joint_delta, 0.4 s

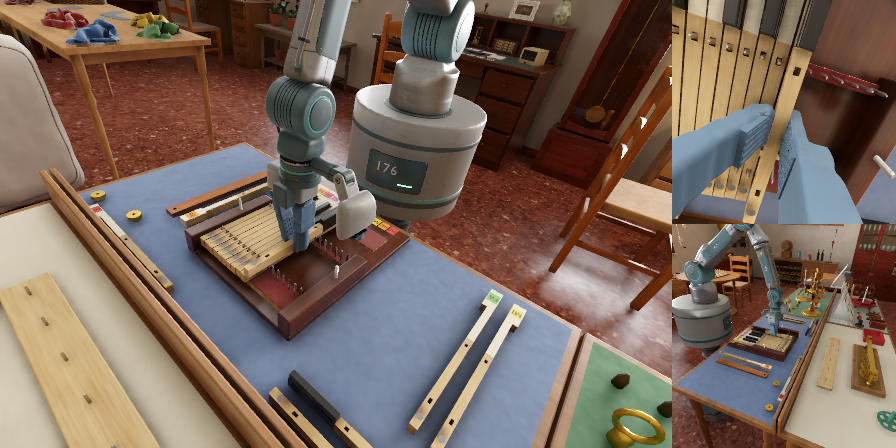R joints 12 44 118 5 18 1, 490 -94 783, 1 3 -100, 32 95 3, 11. Torso joints 183. Base. Camera 920 119 1196, -76 -25 -60, -39 92 10

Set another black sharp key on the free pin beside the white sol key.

R500518496504485497489 B500500500
